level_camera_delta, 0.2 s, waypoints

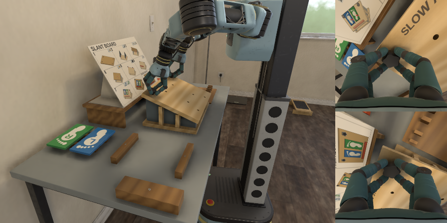R 27 320 1204, -32 94 10, 95 31 10, 11, tips 19 -14 129, 19 14 130, -19 14 130, -19 -13 129. L -66 323 930, -32 94 11, 89 26 37, 10, tips 19 13 128, 19 -13 129, -19 -13 129, -19 14 130. Base. Camera 499, 0 42 91, 100 0 0

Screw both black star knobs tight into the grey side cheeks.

R499499501483550506489t499516492i501474486m501472485r501527486 L502499499483549505490t499486493i500525486m500525486r500474485 B500500500
